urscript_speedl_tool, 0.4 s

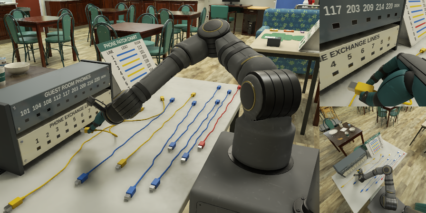R -217 417 803, -67 74 3, 4 -1 100, 4, tips 13 28 104, 14 52 105, 5 38 53. Base. Camera 1312, 0 39 92, 100 0 0

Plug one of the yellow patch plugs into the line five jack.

speedl(in_tool([0.010, 0.065, 0.034, -0.47, -0.02, 0.51]), a=5)
rq_move(255)
set_thumb([0.000, 0.000, 0.000])
set_index([0.000, 0.000, 0.000])
set_middle([0.000, 0.000, 0.000])
set_base([0.000, 0.000, 0.000])
